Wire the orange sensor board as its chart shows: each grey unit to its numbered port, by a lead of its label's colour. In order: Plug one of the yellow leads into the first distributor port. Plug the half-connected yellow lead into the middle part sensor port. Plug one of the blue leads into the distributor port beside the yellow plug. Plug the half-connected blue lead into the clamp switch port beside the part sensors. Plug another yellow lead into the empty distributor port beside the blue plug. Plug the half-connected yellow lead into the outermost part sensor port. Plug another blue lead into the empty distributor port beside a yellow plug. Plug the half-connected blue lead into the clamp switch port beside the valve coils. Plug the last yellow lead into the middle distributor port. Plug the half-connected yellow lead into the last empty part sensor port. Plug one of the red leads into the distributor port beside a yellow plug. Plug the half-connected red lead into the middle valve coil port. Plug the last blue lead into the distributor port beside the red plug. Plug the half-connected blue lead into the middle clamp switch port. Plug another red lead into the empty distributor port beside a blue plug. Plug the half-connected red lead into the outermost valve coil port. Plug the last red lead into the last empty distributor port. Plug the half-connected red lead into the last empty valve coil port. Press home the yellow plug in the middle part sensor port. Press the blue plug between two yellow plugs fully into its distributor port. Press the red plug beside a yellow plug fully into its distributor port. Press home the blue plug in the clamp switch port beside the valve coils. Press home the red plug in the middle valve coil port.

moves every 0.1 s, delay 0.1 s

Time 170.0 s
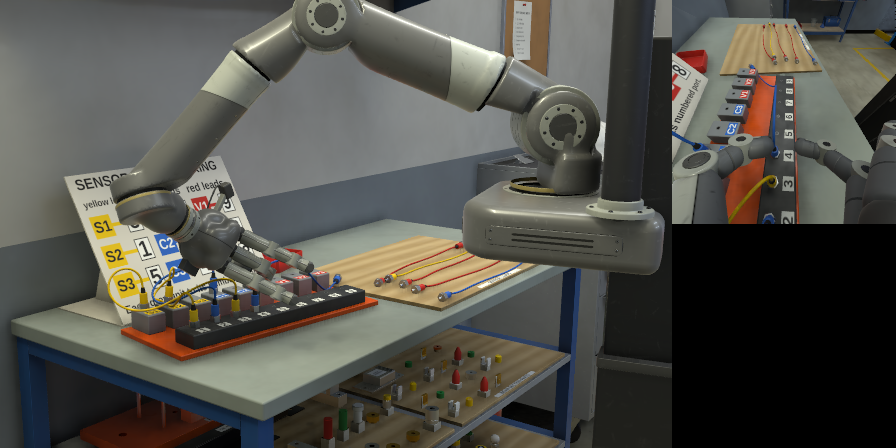C511 R468593621558559557570500429025t500475658i530624658m500523661r470622659e499484590

R507466495483501517500e546441538
R506466500480503520500
R505466503479505522500
R508468510481511521500
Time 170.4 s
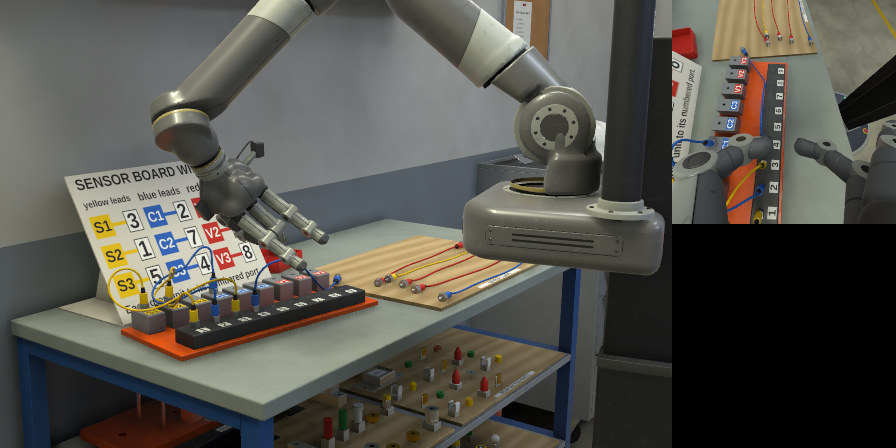C511 R472578617541582540569501427024t500475658i530623658m500523661r470622659e519458604

R513471522486521517500
R518478534491531512500
R521486542495538507500
R522495546497542504500
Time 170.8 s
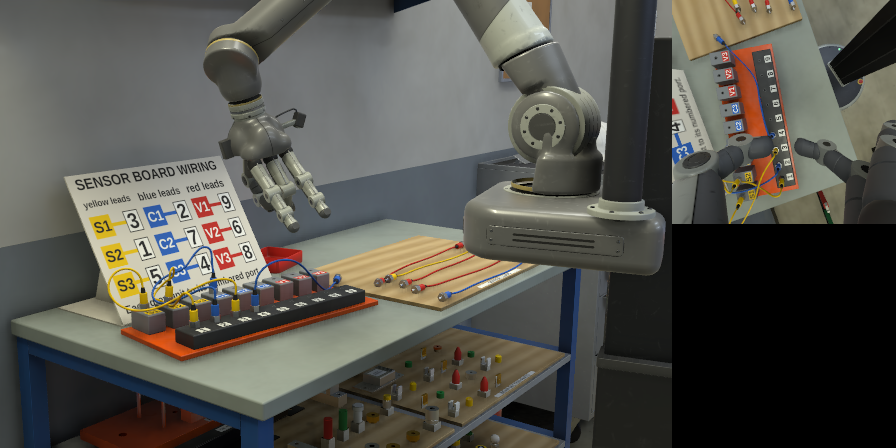C511 R477566625524596513545501411024t500475658i530623658m500523661r470622659e542443612

R521503547498543503500
R519510548499543503500
R518516547500542503500
R516521547501541504500
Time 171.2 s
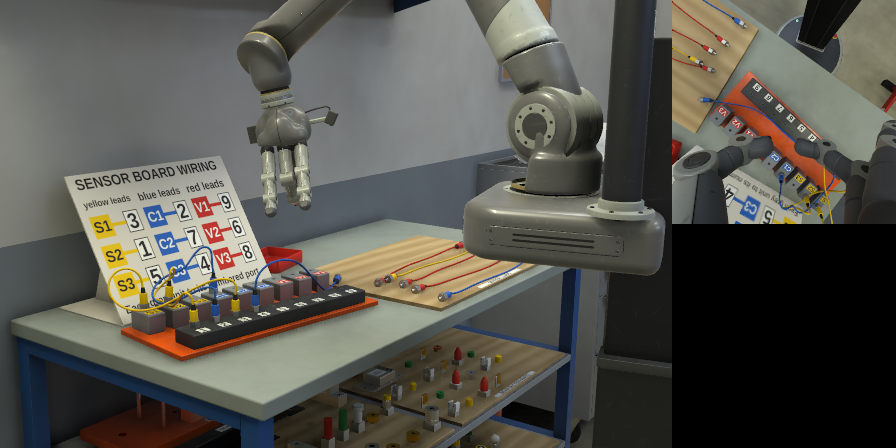C511 R486567645521598495481499402024t500475658i530623658m500523661r470622659e548442620

R516524546502541504500
R515525546503540504500
R514526545504540504500
R514528544506540504500
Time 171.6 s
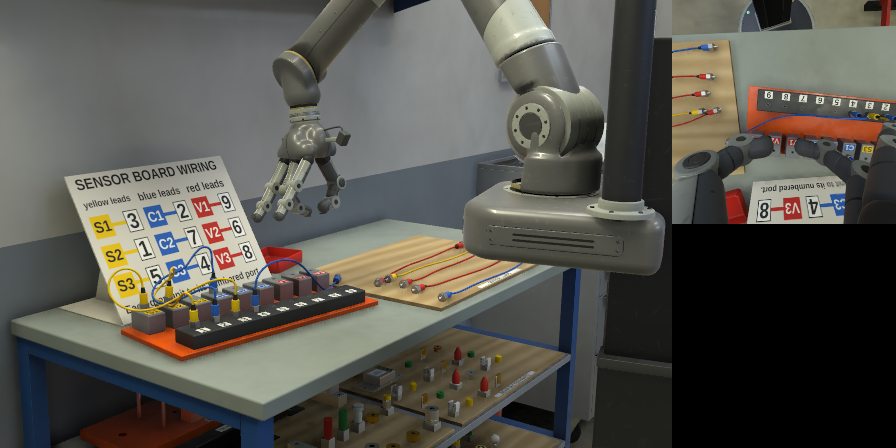C511 R493577665510599488426499432024t500475658i530623658m500523661r470622659e549446629

R514529543509540504500
R512530541511540504500
R510530538512538502500
R509529533513535501500
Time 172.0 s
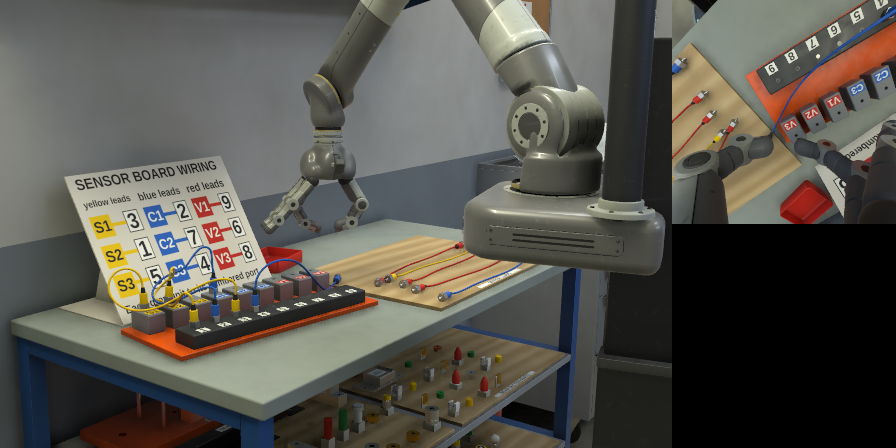C511 R499590685499600496401499488024t500475658i530623658m500523661r470622659e546451635

R506526526513529499500
R505519518511521498500
R502512511508513499500
R501506506505507499500
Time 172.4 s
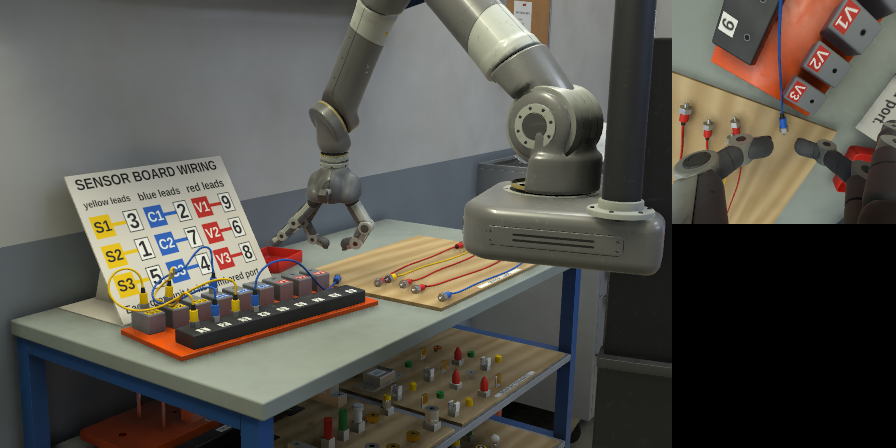C511 R502601697502599512406498533024t500475658i530623658m500523661r470622659e536457635

R500504502502503499500
R500503501501501499500
hold
R499500500501500500500
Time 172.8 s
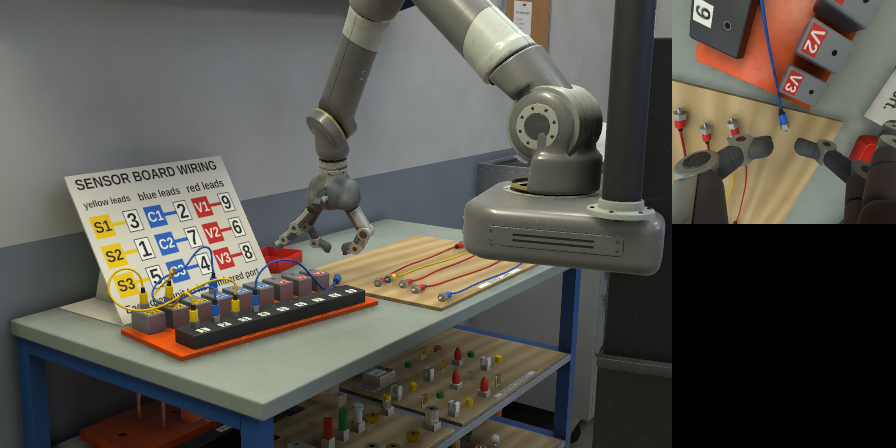C511 R503603699505599516409498541024t500475658i530623658m500523661r470622659e532459633

hold
hold
hold
R501506500502500499500
